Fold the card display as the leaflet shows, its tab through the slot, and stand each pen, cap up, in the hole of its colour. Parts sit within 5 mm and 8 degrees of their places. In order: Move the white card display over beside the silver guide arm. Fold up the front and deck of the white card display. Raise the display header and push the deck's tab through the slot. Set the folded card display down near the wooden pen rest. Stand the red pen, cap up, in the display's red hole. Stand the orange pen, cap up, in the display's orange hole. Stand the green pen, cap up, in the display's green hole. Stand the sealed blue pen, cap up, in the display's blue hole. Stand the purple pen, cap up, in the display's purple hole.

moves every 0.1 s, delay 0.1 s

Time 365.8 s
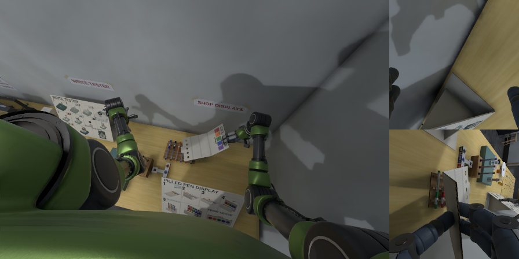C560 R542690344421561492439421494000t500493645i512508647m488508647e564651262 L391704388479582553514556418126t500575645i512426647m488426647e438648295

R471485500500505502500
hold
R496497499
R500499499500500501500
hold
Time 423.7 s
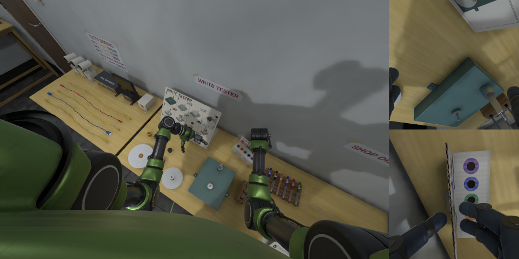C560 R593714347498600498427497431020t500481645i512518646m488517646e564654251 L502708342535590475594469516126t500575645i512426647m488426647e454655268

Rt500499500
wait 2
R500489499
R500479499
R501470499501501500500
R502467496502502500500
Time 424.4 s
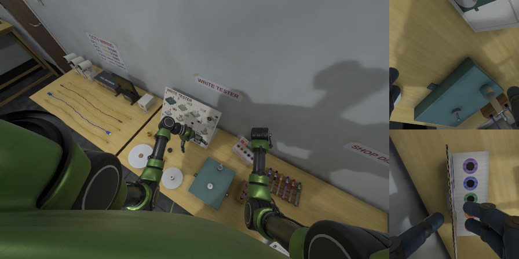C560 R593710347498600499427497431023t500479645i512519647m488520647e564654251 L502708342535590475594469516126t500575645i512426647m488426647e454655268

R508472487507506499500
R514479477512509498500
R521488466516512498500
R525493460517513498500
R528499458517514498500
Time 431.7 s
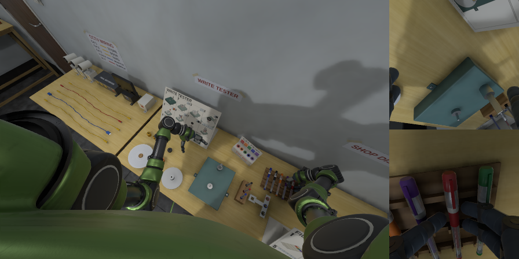C560 R653737288497596471586488451017t500482645i512517647m488517647e602642258 L502708342535591475594469516126t500575645i512426647m488426647e454655268

Rt500504501i500495500m500495500
Rt500504500i500495500m500495500
Rt500505500i500495500m500495500
Rt500501500i500495500m500499500
Rt500503499i500498499m500498499
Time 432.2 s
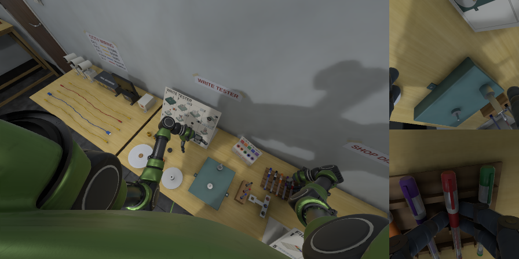C560 R652738288497596471586488451009t500486646i512512647m488512647e602642257 L502708342535591475594469516126t500575645i512426647m488426647e454655268

Rt500506497i500496498m500495498
Rt500507497
R499498500t500507497i500495498m500494498
R499491500
R499484499
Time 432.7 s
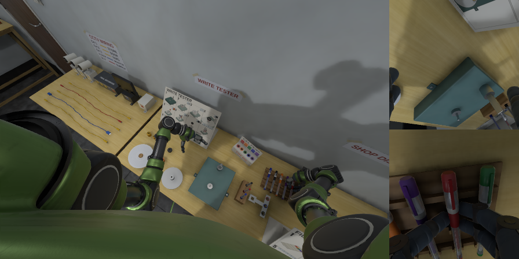C560 R652737288497596471586488451008t500487645i512512647m488512647e602642257 L502708342535591475594469516126t500575645i512426647m488426647e454655268

R499478499
R499477499
R499483499
hold
hold
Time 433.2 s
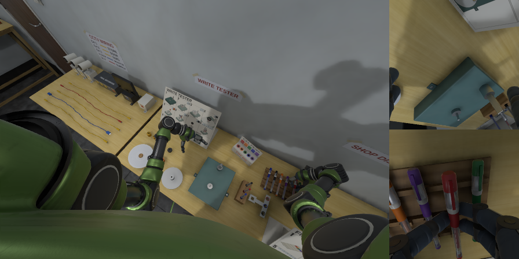C560 R653730288497596472586488451007t500487645i512512647m488512647e598645255 L502708342535591475594469516126t500575645i512426647m488426647e454655268

hold
hold
R493494512505499498500
R486490524509498496500
R477485535515497495500
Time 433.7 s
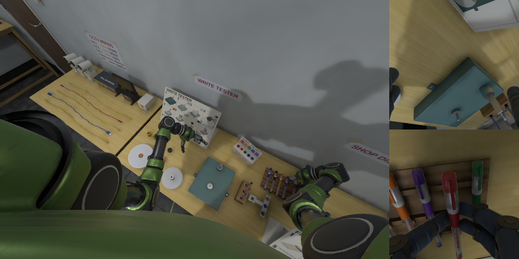C560 R651729291499597476587488451007t500487645i512512647m488512647e595646255 L502708342535591475594469516126t500575645i512426647m488426647e454655268

R471482539518495495500
R466479537521493496500
R464478533521492496500
R463477529522491497500
R462477526521490498500
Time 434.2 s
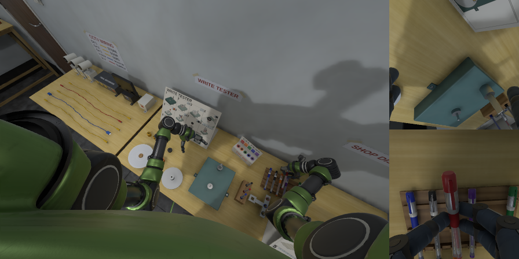C560 R638720307507600504590496457007t500487645i512512647m488512647e580652248 L502708342535591475594469516126t500575645i512426647m488426647e454655268

R461476524521490499500
R461476523521490499500
R461476522522490499500
R461476521522490499500
R460477521521490499500
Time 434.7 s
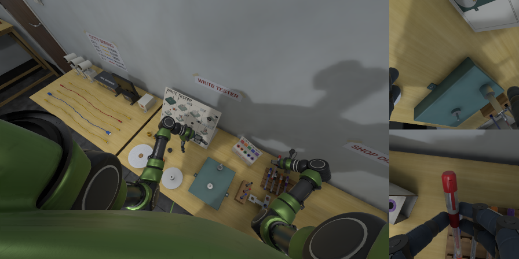C560 R623712317506595532595504470007t500487645i512512647m488512647e570655242 L502708342535590475594469516126t500575645i512426647m488426647e454655268

R460478521521490498500
R460479522521489498500
R461480523522489499500
R461482524521490499500
R462485526521490499500t500506498i500494497m500493497
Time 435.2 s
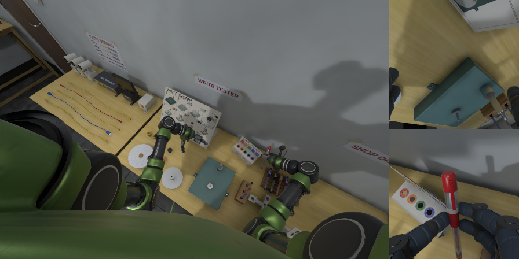C560 R605702329500578562599509489007t500487645i512512647m488512647e559656233 L503708342535590475594469516126t500575645i512426647m488426647e454655268

R462488528521490499500
R462490529522490499500
R463492529522490498500
R465494529522490498500
R467496528521490498500
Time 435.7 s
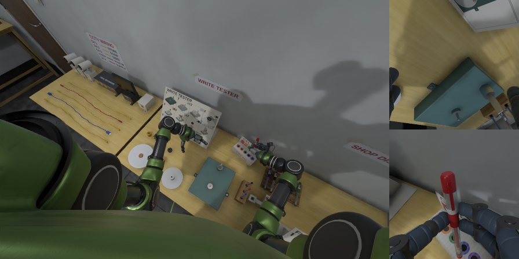C560 R589697342491556583600507506007t500487645i512511646m488512647e557656231 L503708342535590475594469516126t500575645i512426647m488426647e454655268

R469499526521491498500
R474502522521491498500
R479506516520492498500
R487515510514494499500
R494521504
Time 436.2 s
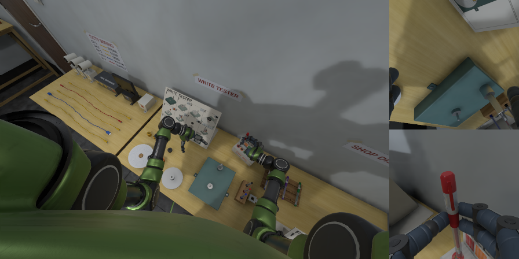C560 R579698351482532593598502519007t500487645i512511646m488512647e560656233 L503708342535590475594469516126t500575645i512426647m488426647e454655268

R498518501
hold
hold
hold
hold
R500503498499500500500
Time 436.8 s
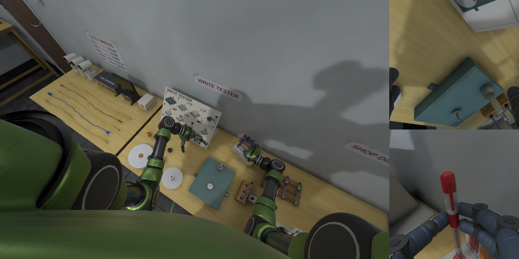C560 R578703352480529594598501520007t500487645i512511646m488512647e562656236 L503708342535590475594469516126t500575645i512426647m488426647e454655268

R500507497
R500508497499500500500
R500507498499500500500
R500507498
R499506499i500495499
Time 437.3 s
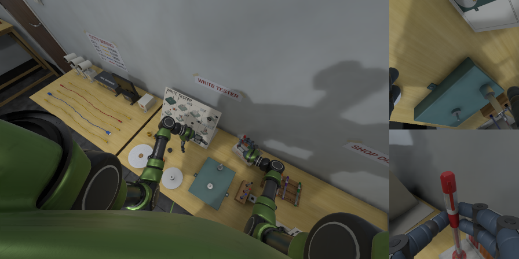C560 R578706351480530593598501520007t500487645i512511646m488512647e562656237 L502708342535590475594469516126t500575645i512426647m488426647e454655268

R499505499
hold
hold
hold
R500510498
R500520498501500499500
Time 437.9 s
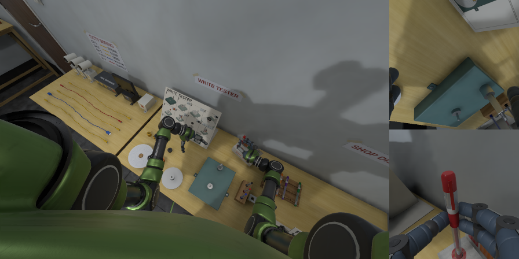C560 R578708351480530593598501520007t500487645i512511647m488512647e562656237 L502708342535590475594469516126t500575645i512426647m488426647e454655268

R500528498
R500528499
R500523499
R499516499
R499509499
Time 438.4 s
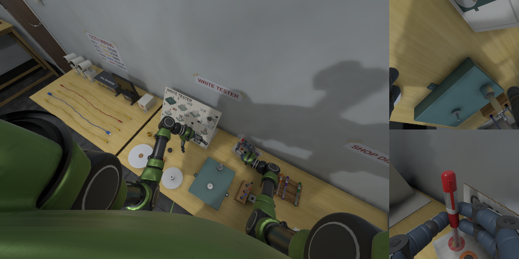C560 R578718351480529594598500520007t500487645i512511647m488512647e566655242 L502708342535590475594469516126t500575645i512426647m488426647e454655268

R499505499t500504498i500496498m500495498
R500503499t500502500i500499500m500498500
Rt500499500i500501500m500501500
R500501499t500498500i500502500m500502500
Rt500497500i500504500m500504500
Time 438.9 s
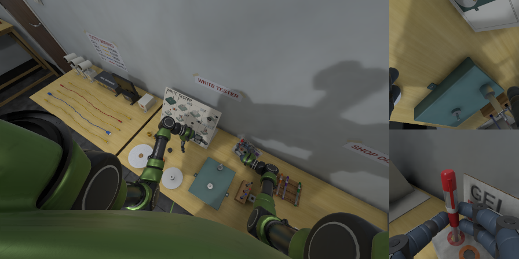C560 R578720351480530593598500520009t500486646i512512647m488512647e566655243 L503708342535590475594469516126t500575645i512426647m488426647e454655268

Rt500496500i500505500m500505500
Rt500495500i500506500m500506500
hold
hold
hold
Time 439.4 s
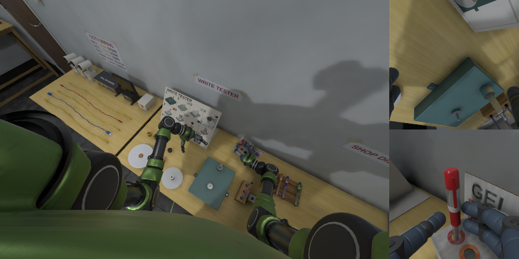C560 R578720351480530593598500520021t500480646i512518647m488519647e566655243 L502708342535590475594469516126t500575645i512426647m488426647e454655268

hold
hold
hold
R502496489499501500500
R505493479497502501500
R509492468491504502500
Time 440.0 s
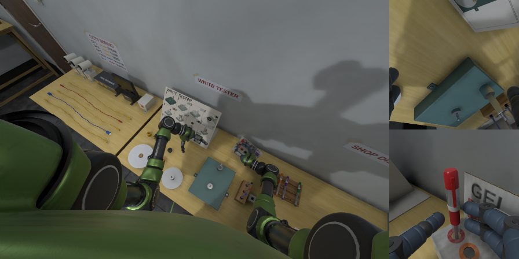C560 R578720349481530593598500520022t500480646i512519647m488519647e566655242 L502708342535590475594469516126t500575645i512426647m488426647e454655268

R512493463486507502500
R516495461482509502500
R519497461480510503500
R523498463479510503500
R525500465479511503500t500501500i500499500m500499500
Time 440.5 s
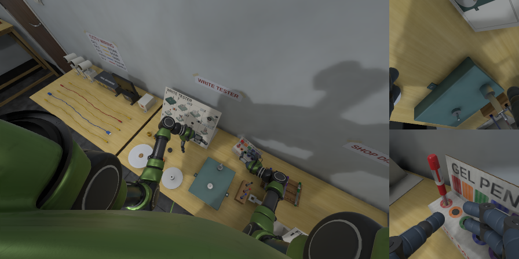C560 R586718333490553584599508507023t500480646i512519647m488519647e555655229 L503708343535590475594469516126t500575645i512426647m488426647e454655268

R527501468479511502500
R528502471479511502500
R530503475479510502500
R532504478479510502500
R533504480479510502500
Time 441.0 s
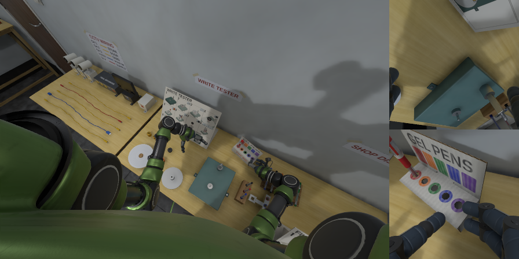C560 R599720320499576565599510489021t500481646i512518647m488519647e553655228 L503708343535590475594469516126t500575645i512426647m488426647e454655268

R534505482479510502500
R534505483479510502500
R534505484479510502500t500501500i500499500m500499500
R534505484478510502500
R534505485478510502500
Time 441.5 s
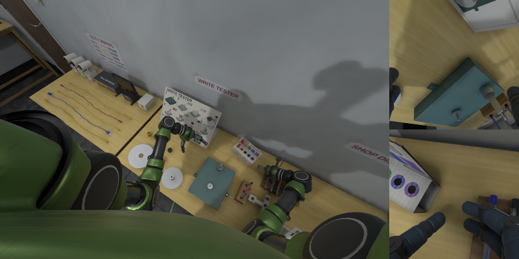C560 R613723313504592539596507472020t500481645i512518647m488518647e561656234 L502708342535590475594469516126t500575645i512426647m488426647e454655268

R534504486478510502500
R532504486479510502500m500499500
R531503486479509502500
R530503486478509502500
R528503487478508502500
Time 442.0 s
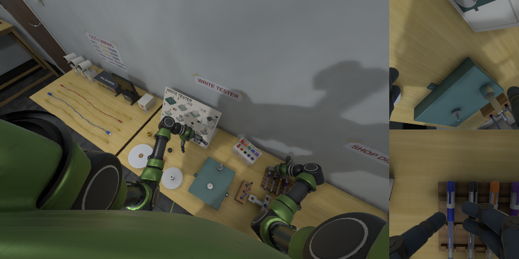C560 R626725307505599511591500459019t500482645i512517647m488517647e570655241 L502708342535590475594469516126t500575645i512426647m488426647e454655268

R526503487478508503500t500501500i500499500m500499500
R522502488478507504500
R518502489479507504500
R512506492484505503500
R507510494489503502500
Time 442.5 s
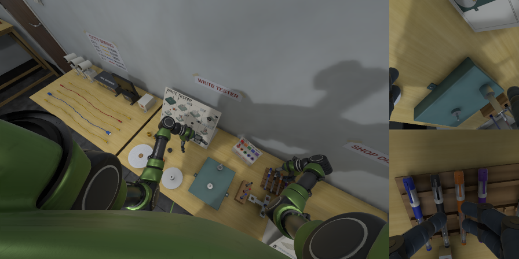C560 R636727301498597476586489450017t500483645i512517647m488516647e586650254 L502708342535591475594469516126t500575645i512426647m488426647e454655268

R503509497
hold
hold
R499499499500500500500
hold
hold
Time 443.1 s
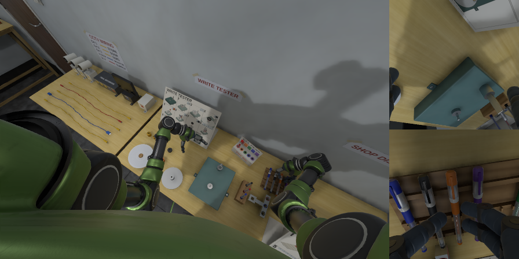C560 R637729300497596472586488450017t500483645i512517647m488516647e588648256 L502708342535591475594469516126t500575645i512426647m488426647e454655268

R499507496
R499515493500499500500
R498522491
R498522492500498500500
R499515494
R499507496
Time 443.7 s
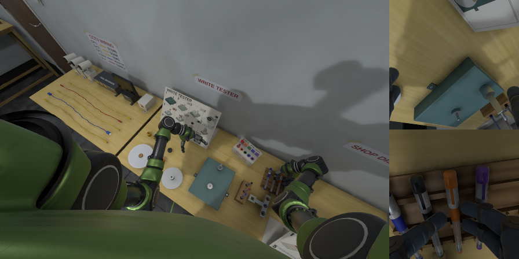C560 R637736298497596471586488451017t500483645i512517647m488516647e590648256 L502708342535591475594469516126t500575645i512426647m488426647e454655268

hold
Rt500504500i500496500m500496500
Rt500504500i500495500m500495500
Rt500504500i500495500m500495500
Rt500505500i500495500m500495500
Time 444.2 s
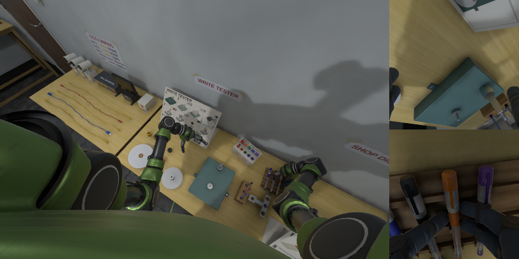C560 R637737297497596471587488451010t500486645i512513647m488513647e590648256 L502708342535591475594469516126t500575645i512426647m488426647e454655268

Rt500501499i500498499m500499499
Rt500504498i500496498m500496498
R499498500t500506497i500495498m500495498
R499492500i500496498
R499484500i500496498
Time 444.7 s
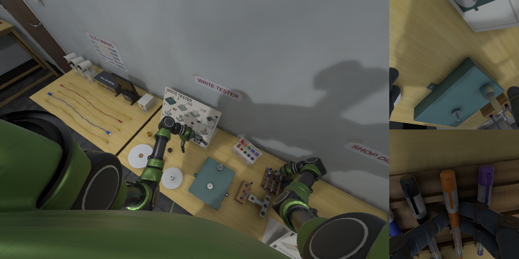C560 R637737297497596471587488451008t500487645i512512647m488512646e590648256 L502708342535591475594469516126t500575645i512426647m488426647e454655268

R499478499t500506498m500495498
R499477499
R499483499
hold
hold
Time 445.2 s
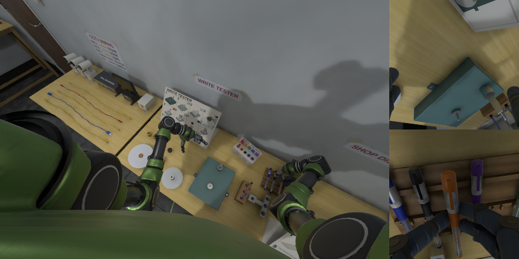C560 R637730297497596472587488451008t500487645i512512646m488512647e587649254 L502708342535590475594469516126t500575645i512426647m488426647e454655268

hold
hold
R494494508505499498500
R488488516510498497500
R480483524516495496500
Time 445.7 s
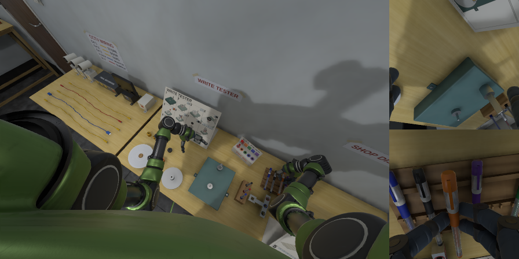C560 R635728299499597476587489452008t500487645i512512646m488512647e585650253 L502708342535591475594469516126t500575645i512426647m488426647e454655268

R476480526519494496500
R473478525520492497500
R473478523521491498500
R473478521521491498500
R473478520521491499500
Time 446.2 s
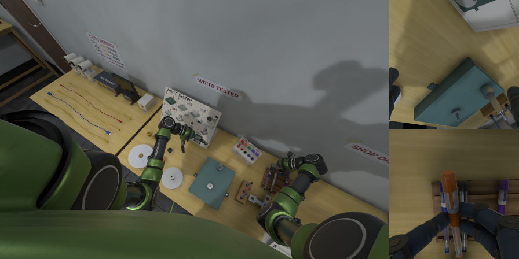C560 R625720311505600504592498460008t500487645i512512646m488512647e573654245 L502708342535590475594469516126t500575645i512426647m488426647e454655268

R473478519521491499500
R472479518521490499500
R472479517521490499500
R472479517521490499500
R472480517521490499500
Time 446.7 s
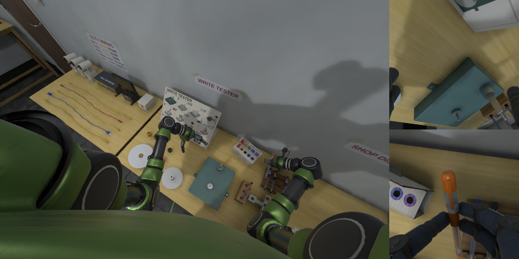C560 R613711320503594535596506474008t500487645i512512646m488512647e564655238 L502708342535590475594469516126t500575645i512426647m488426647e454655268

R472481517521490499500
R472481518521490499500
R472482518521491499500
R473484519521491499500
R473486520521491498500
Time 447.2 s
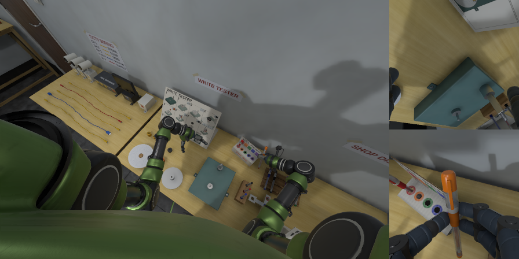C560 R602703328498579561599510490008t500487645i512512646m488512647e558656232 L502708342535590475594469516126t500575645i512426647m488426647e454655268

R473488521522491498500
R473489521522490498500
R475491521522491499500
R475492521521491499500
R477495520521491498500
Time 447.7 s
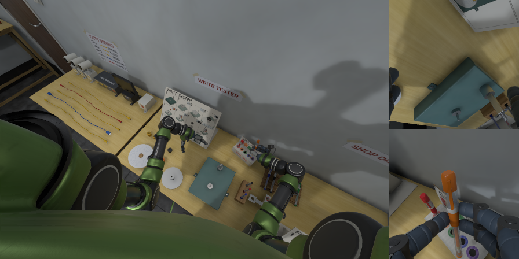C560 R591698338490556582599508507008t500487645i512512646m488512647e557655230 L503708342535590475594469516126t500575645i512426647m488426647e454655268

R478497519521491498500
R482501515521491498500
R486505512519492498500
R491514507513495499500
R495521503507497499500
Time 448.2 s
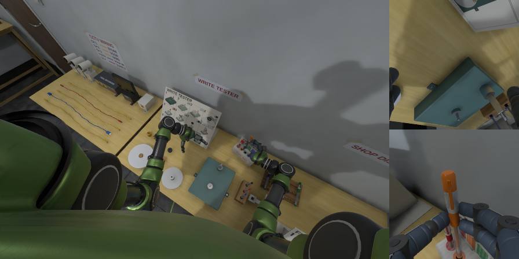C560 R583699345481532593598502520008t500487645i512512646m488512647e559656233 L503708342535590475594469516126t500575645i512426647m488426647e454655268

R498518500
hold
hold
hold
hold
hold
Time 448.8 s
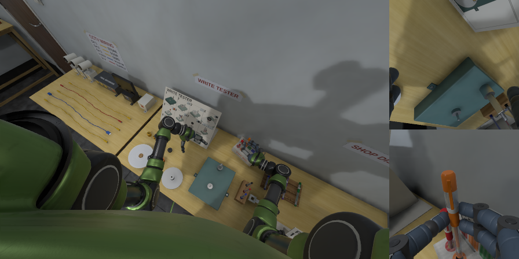C560 R583703345480530593598501521008t500487645i512512646m488512646e561656234 L503708342535590475594469516126t500575645i512426647m488426647e454655268

R499504499
R499507498
R499508498
R500507499
R500506499
R500506499
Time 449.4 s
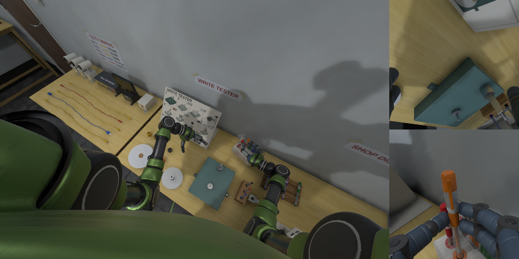C560 R583706345480530593598501521008t500487645i512512646m488512647e561656235 L502708342535590475594469516126t500575645i512426647m488426647e454655268

R500504499
hold
hold
hold
R500510499i500497500
